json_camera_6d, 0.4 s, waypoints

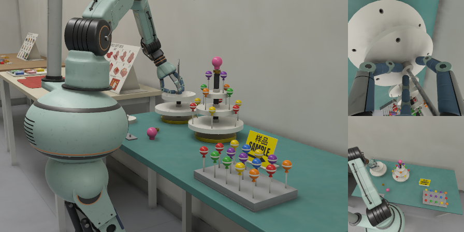R 18 -114 1944, 50 86 12, 84 -45 -29, 38, tips 0 -16 133, 29 16 146, -29 16 146. Base. Camera 499, 0 -97 -24
{"arm": {"position": [0.018, -0.114, 1.944], "rotation": [0.192, -0.247, 0.950, 0.845, -0.452, -0.288], "gripper": 0.038, "thumb": [0.000, -0.016, 0.133], "index": [0.029, 0.016, 0.146], "middle": [-0.029, 0.016, 0.146]}, "base": [0.000, 0.000, 0.000]}

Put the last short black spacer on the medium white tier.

{"arm": {"position": [-0.048, -0.171, 1.928], "rotation": [0.198, -0.249, 0.948, 0.843, -0.451, -0.295], "gripper": 0.038, "thumb": [0.000, -0.016, 0.132], "index": [0.028, 0.016, 0.146], "middle": [-0.028, 0.016, 0.146]}, "base": [0.000, 0.000, 0.000]}
